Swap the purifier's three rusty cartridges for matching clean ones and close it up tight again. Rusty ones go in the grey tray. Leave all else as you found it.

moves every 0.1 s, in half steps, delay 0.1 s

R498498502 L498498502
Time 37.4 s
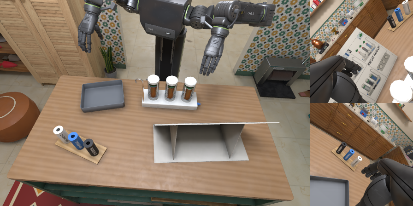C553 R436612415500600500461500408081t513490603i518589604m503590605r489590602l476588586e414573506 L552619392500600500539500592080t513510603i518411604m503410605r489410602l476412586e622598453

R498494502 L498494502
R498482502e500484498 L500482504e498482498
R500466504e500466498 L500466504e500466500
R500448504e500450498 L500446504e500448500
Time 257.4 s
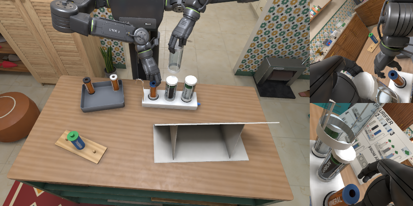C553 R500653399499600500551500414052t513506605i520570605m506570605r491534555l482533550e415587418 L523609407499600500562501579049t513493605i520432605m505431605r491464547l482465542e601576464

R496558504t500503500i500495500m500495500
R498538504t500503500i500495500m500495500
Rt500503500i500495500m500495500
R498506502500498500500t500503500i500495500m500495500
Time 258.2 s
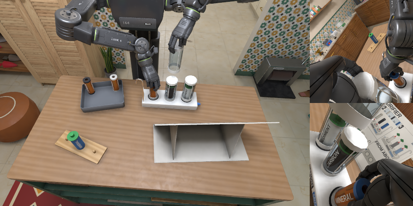C553 R500661399499600500552501415035t513511605i520559606m506559605r491534555l482533550e415592417 L523609407499600500562501579049t513493605i520432605m505431605r491464547l482465542e601576464

Rt501513498i499494498m500496498r500500499
Rt502525494i498489496m499491496r500500497l501500498
Rt503534490i498484495m499486494
R498486502t502531490
R498466502t502528492i498483495r500500498l501500498
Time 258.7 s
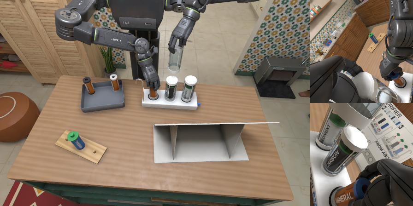C553 R499661399499600500552501415031t513514605i520558605m505558605r491534553l482533548e415592417 L523609407499600500562501579049t513493605i520432605m505431605r491464547l482465542e601576464

R496434502t501522494i498486496m500488496r500500498e490456505
R492404505r500500498l500500498e487432511
R472386508500498500500t502525494i498486496r500500498l500500498
R439384516500496500500t503528492i497485495m500487495r500500498
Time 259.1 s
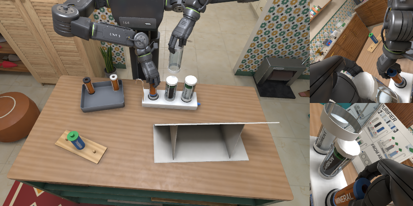C553 R499650399500600500552500415032t512513604i521557605m505558605r492534551l482533546e412583419 L523609407499600500562501579049t513493605i520432605m505431605r491464547l482465542e601576464

R401396524500494500500t503532491i497483495m499486495r500500498l500501498
R370418533500492500500t504533489m499485494r500501498e362452563
R350440536500490500500t504533490
R340462538500488500500i498482494l500501499
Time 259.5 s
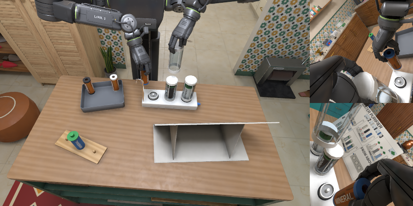C553 R483634403500600499555500416031t512514604i520557606m505557605r492534549l482534544e392575428 L523609407499600500562501579049t513493605i520432605m505431605r491464547l482465542e601576464

R336482541502486502500
R334502541502486502500r500501499e346532632
R338522541502486502500e363546643
R342542540500488500500e382562654
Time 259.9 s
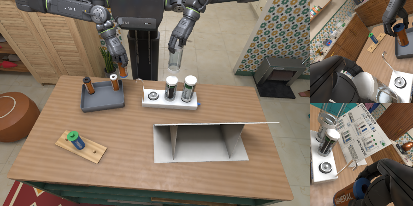C553 R457631409500600499561500421031t513514604i520557606m505557605r492535548l482535543e366579448 L523609407499600500562501579049t513493605i520432605m505431605r491464547l482465542e602576464

R358568537500490500500e409572644
R382592532
R413600524502496502500
R447592515
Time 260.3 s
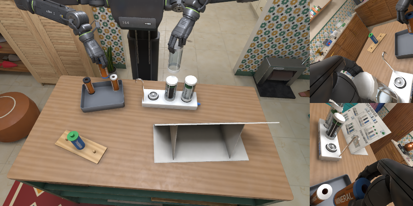C553 R436640413501600499565499424031t513514604i520557606m505557605r492535547l482535543e355588466 L522609407499600500562501579049t513493605i520432605m505431605r491464547l482465542e602576464

R475566510
R490538505
hold
hold
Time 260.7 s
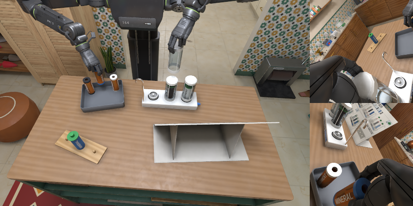C553 R429653415500600500566500425031t513514604i520557606m505557605r492535547l482535543e352594472 L523609407499600500562501579049t513493605i520432605m505431605r491464547l482465542e601576464

hold
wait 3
R502498502
R502498500
hold
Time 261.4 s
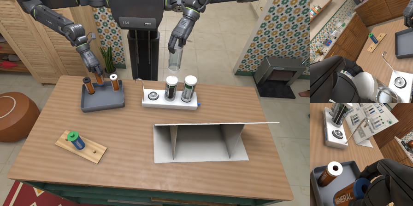C553 R429653415500600500566500425031t513514604i520557606m505557605r492535547l482535543e352594472 L523609407499600500562501579049t513493605i520432605m505431605r491464547l482465542e601576464

hold
hold
hold
R500518504
R498538504
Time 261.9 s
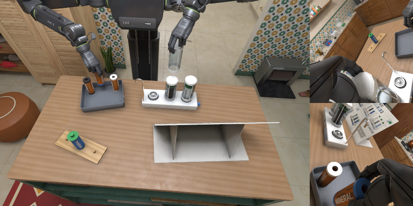C553 R429653415500600500566500425031t513514604i520557606m505557605r492535547l482535543e352594472 L523609407499600500562501579049t513493605i520432605m505431605r491464547l482465542e601576464

R498564506
R498578504
R500574504
R500558504
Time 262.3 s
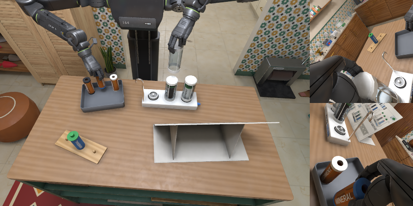C553 R429662415500600500566500424031t513514604i520557606m505557605r492535547l482535543e353597470 L523609407499600500562501579049t513493605i520432605m505431605r491464547l482465542e601576464

R500532504
R500514502
hold
hold
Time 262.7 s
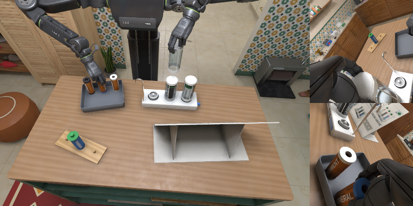C553 R429670415500600500566500424031t513514604i520557606m505557605r492535547l482535543e353599468 L523609407499600500562501579049t513493605i520432605m505431605r491464547l482465542e601576464

Rt502532490r500501499
hold
Rt501517497i498491498m500493498
R500498502500498500500t501500500i500501500m500499500r500499501
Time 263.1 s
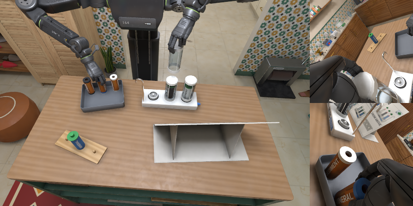C553 R429670415500600500566500424031t512513604i520557606m505558605r492536547l482535543e353599468 L523609407499600500562501579049t513493605i520432605m505431605r491464547l482465542e601576464

Rt501499500m500501500
Rt500499500i500502500m500501500
Rt500499500i500502500m500502500
Rt500498500i500503500m500503500
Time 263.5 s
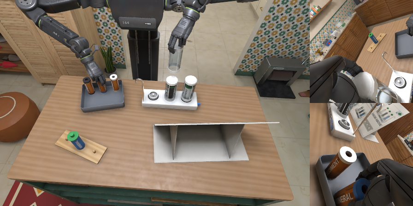C553 R429670415500600500566500425036t513511605i520560606m505560606r492535548l482535543e353599468 L523609407499600500562501579049t513493605i520432605m505431605r491464547l482465542e601576464

R500488504500498500500t500494500i500509500m500509500r500500502l500500501
R500466504t500491500i500514500m500514500r500499504l500498505e496480504
R500444500t500488500i500517500m500517500r500499503
R500430496t500492500r500499505l500499502
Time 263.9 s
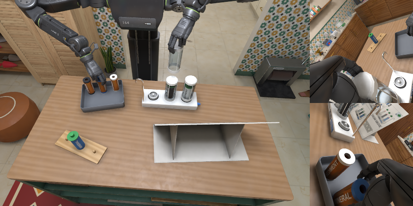C553 R429666415500600500567500426058t513502605i520573606m505573606r492534551l482533547e353597469 L523609407499600500562501579049t513493605i520432605m505431605r491464547l482465542e601576464

R496432476500504500500i500506499l501500501
R492442444500512500500r500500504l501500501
R486456405500522500500t500501500r500500502
R482464371500532500500l500500501
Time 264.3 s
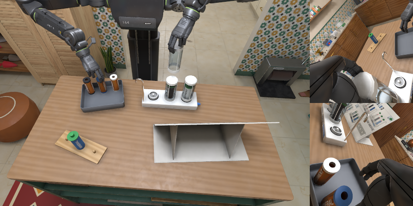C553 R428656407500600500563500422069t512498605i520579605m505579606r492534555l482533548e354593467 L523609407499600500562501579049t513493605i520432605m505431605r491464547l482465542e601576464

R478470349498540500500l500500502e539474417
R475474337498548500500e550474409
R475478333498552500500
R475482333498556500500
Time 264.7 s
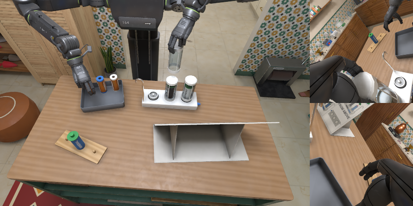C553 R424652382500600501542501409068t513499605i520579605m505579606r492534555l482533550e361589452 L523609407499600500562501579049t513493605i520432605m505431605r491464547l482465542e601576464

R475486333498556502500
R475488333496556502500e588498402
R475492335496552502500e598506403
R478494339496546502500e608514409
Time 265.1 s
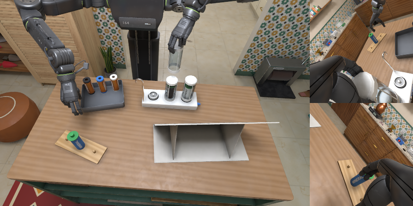C553 R420650354500600502512502401068t513499605i520579605m505579606r492534555l482533550e375589437 L523609407499600500562501579049t513493605i520432605m505431605r491464547l482465542e601576464

R481500361496538500500e607524419
R483506391496526500500e594526438
R487508429496516502500e571522457
R492506462496508502500e541516479
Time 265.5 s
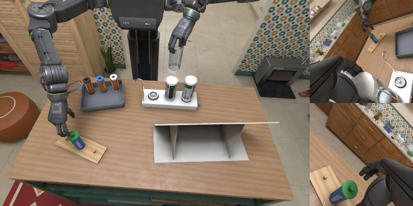C553 R418650334501600502495502400068t513499605i520579605m505579606r492534555l482533550e390592425 L523609407499600500562501579049t513493605i520432605m505431605r491464547l482465542e602576464

hold
hold
hold
hold
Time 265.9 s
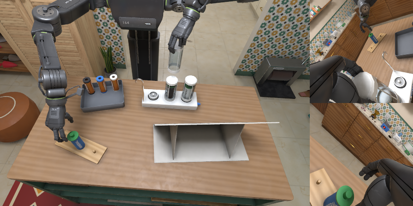C553 R417651332500600501494501400068t513499605i520579605m505579606r492534555l482533550e392593424 L523609407499600500562501579049t513493605i520432605m505431605r491464547l482465542e602576464

hold
hold
R498498504
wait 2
R498516504t500504500i500494500m501496500
R498536504
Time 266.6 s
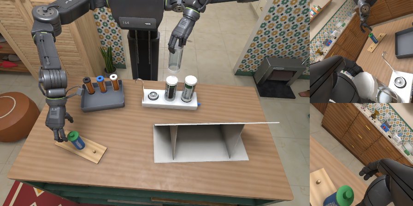C553 R417651332500600500494500400066t513500605i520578605m505579606r492534555l482533550e392593424 L523609407499600500562501579049t513493605i520432605m505431605r491464547l482465542e602576464

R498564504t500504500i500494500m500495500
R498580504t500504500i500494500m500495500
R498582504t500504500i500494500m500495500
R498570504i500494500m500495500
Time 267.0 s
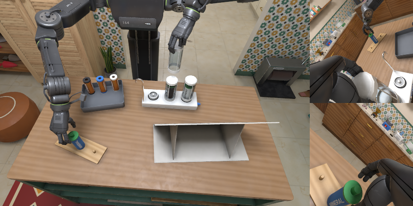C553 R417663332500600501494501400054t513505605i520570605m505573606r492534555l482533550e393600424 L523609407499600500562501579049t513493605i520432605m505431605r491464547l482465542e602576464

R500544504t500504500i500495500m500495500
R500522504i500495500m500495500
Rt500504500i500495500m500494500
Rt500504500i500495500m500494500
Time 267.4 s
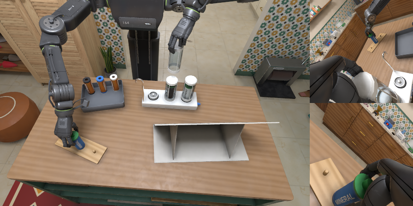C553 R417669332500600501494501400044t513509605i520564605m505566606r492534555l482533550e394603424 L523609407499600500562501579049t513493605i520432605m505431605r491464547l482465542e602576464

R498498504500498500500t500504500i500495500m500494500
Rt500504500i500495500m500494500
Rt500504500i500495500m500494500
Rt500501500i499500500m500494500
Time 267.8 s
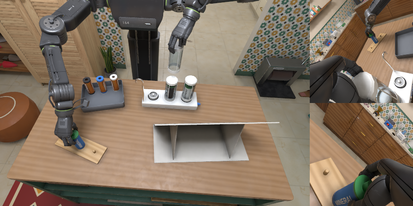C553 R417669332500600501494501400035t513512605i521559605m505560606r492534555l482533550e394603424 L523609407499600500562501579049t513493605i520432605m505431605r491464547l482465542e602576464

Rt500507499i499497499m500497498
Rt501519496i499492498m500492496r500500498l500500498
Rt502529492i499487496m499488494
Rt501523494i499489497m499490496r500500497l501500498
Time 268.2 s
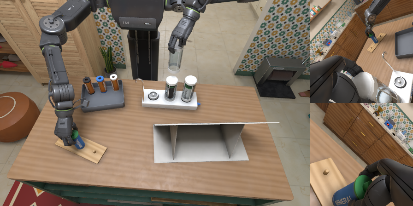C553 R417669332500600501494501400032t513514604i521559605m505559605r492534554l482533549e394603424 L523609407499600500562501579049t513493605i520432605m505431605r491464547l482465542e602576464

R500486502t501523494i498488497m499488496l501500498
R500466502t502522495m500488496r500500498
R507442510498498500500r500500498l500500498e488464501
R519426521
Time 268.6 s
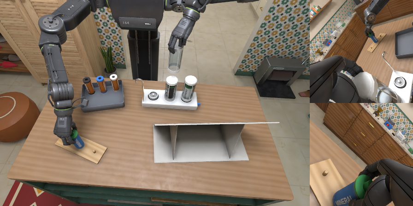C553 R417665332500600500495500400031t512515604i520558605m505559605r492534552l483533547e393601424 L523609407499600500562501579049t513493605i520432605m505431605r491464547l482465542e602576464

R541410537500494500500t502524494i498487497m500488496r500500498l500500498
R566398556500490500500t502527492i498486496m500486495r500500498
R585388573502486500500t503530490i498484495m500485494r500500498l500501498
R596386582502482500500t503531490r499501498e481428519
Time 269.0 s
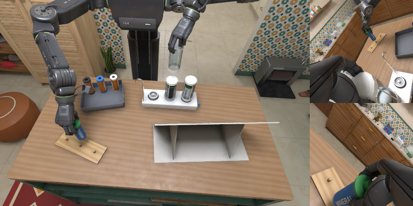C553 R426649339499600500499500400031t513515604i520558605m505558605r492533549l482533545e388590427 L523609407499600500562501579049t513493605i520432605m505431605r491464547l482465542e602576464

R602386588502480500500e489432517
R604392591502476500500i497484495m500484494l500501499e497430516
R608396593502474500500
R610402595502472500500r500501499
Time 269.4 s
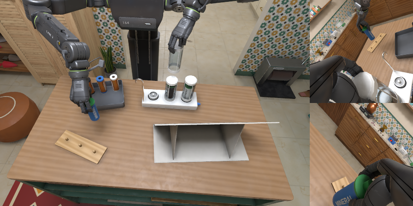C553 R443632353499600499511499401031t513515604i520558605m505558605r491534548l482534543e386579430 L523609407499600500562501579049t513493605i520432605m505431605r491464547l482465542e602576464

R615408597502470500500
R619414601502470500500
R623424602502468498500e538452498
R625436606502468498500
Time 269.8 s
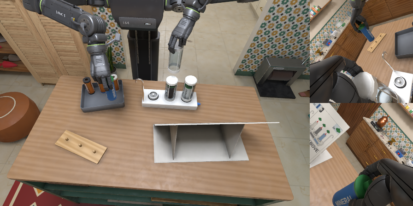C553 R462617369499600500527500404031t513515604i520558605m505558605r491535547l482535543e390570430 L523609407499600500562501579049t513493605i520432605m505431605r491464547l482465542e601576464

R625454606502468500500
R625476606500470500500
R619506601502474500500
R606536593502478498500e567496476
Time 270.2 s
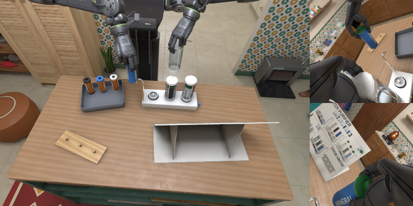C553 R483612386499600499543500410031t513515604i520558605m505558605r491535547l482535543e400565428 L523609407499600500562501579049t513493605i520432605m505431605r491464547l482465542e601576464

R589568578502482498500e562510474
R570598564500486498500
R553622549
R536638536500494498500
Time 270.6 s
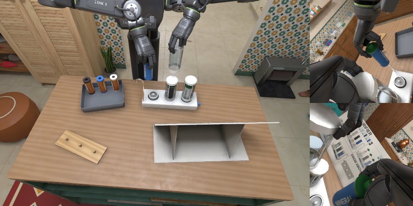C553 R496627397499600500550500414031t513515604i520558605m505558605r491535547l482535543e410568424 L523609407499600500562501579049t513493605i520432605m505431605r491464547l482465542e601576464

R522634525e536570470
R511610515
R503576510
R498540506
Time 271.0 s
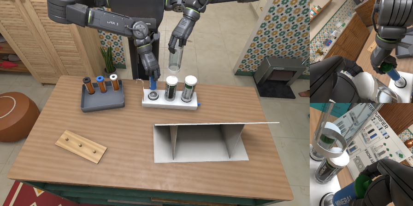C553 R499646399500600500552500414031t513515604i520558605m505558605r491535547l482535543e414579419 L523609407499600500562501579049t513493605i520432605m505431605r491464547l482465542e601576464

R498516504500500500500
hold
hold
hold
hold
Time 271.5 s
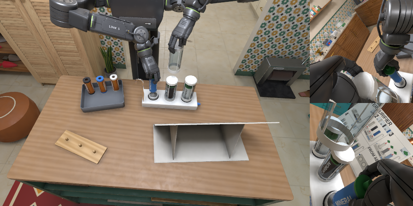C553 R499648400500600500552500414031t513515604i520558605m505558605r491535547l482535543e415580419 L523609407499600500562501579049t513493605i520432605m505431605r491464547l482465542e601576464

Rt502531490i498483495r500501499
R496496500
hold
hold
hold
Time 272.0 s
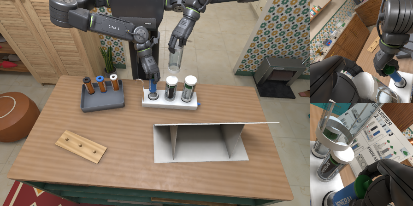C553 R499648399500600500552500414031t512515604i521558605m505559605r492536547l482535543e415580419 L523609407499600500562501579049t513493605i520432605m505431605r491464547l482465542e601576464

R500520500
R504540500
R504552500
R502552500
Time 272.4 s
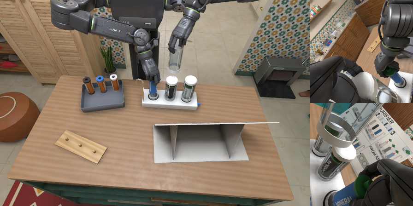C553 R500652399500600500552500414031t512515604i521558605m505559605r492536547l482535543e415582419 L523609407499600500562501579049t513493605i520432605m505431605r491464547l482465542e601576464

R498546502
R498540502e506526496
R498526504e506514498
R498512502
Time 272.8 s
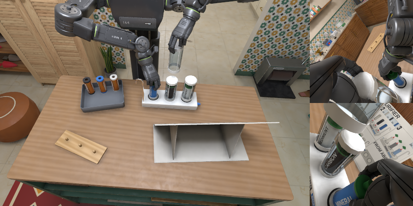C553 R500660399500600500552500414031t512515604i521558605m505559605r492536547l482535543e417588417 L523609407499600500562501579049t513493605i520432605m505431605r491464547l482465542e601576464

hold
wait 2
R498500502t502516497i498491498m500492498
Rt500499500i500499500m500499500
R498500502500498500500i500501500m500501500
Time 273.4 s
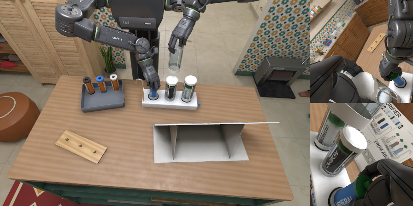C553 R500661399500600500552500414031t511515604i520558606m505559606r492536547l482535543e417588417 L523609407499600500562501579049t513493605i520432605m505431605r491464547l482465542e601576464

Rt500499500i500502500m500502500
Rt500499500i500502500m500502500
R498496502t500498500i500503500m500502500
R498478502t501494500i500509500m500509500r500499503l500500502
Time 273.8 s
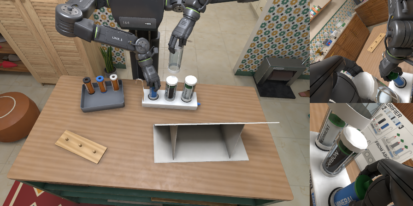C553 R500661399499600500552500415036t511512604i521561606m505561606r492536547l482535543e417588417 L523609407499600500562501579049t513493605i520432605m505431605r491464547l482465542e601576464

R498456502t501490500i499514500m500513499l500499503
R496426502t501487500i499517500m500517499r500499506l501498503
R490406503r500499504l500499504e479440513
R466394502r500500503e457428523
